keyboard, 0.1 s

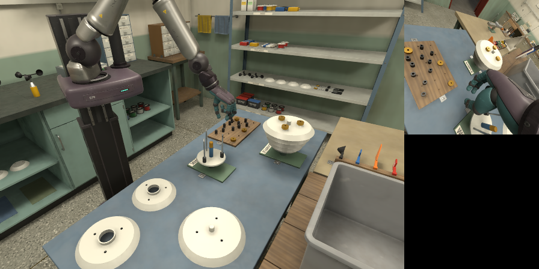R 76 421 845, -9 100 -2, 99 9 -13, 19, tips 15 30 124, 24 63 125, 6 64 125, -10 40 66, -21 39 60. Base. Camera 577, -1 51 86, 100 3 0

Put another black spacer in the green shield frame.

> d1 f8 w15 i1 q4 l1
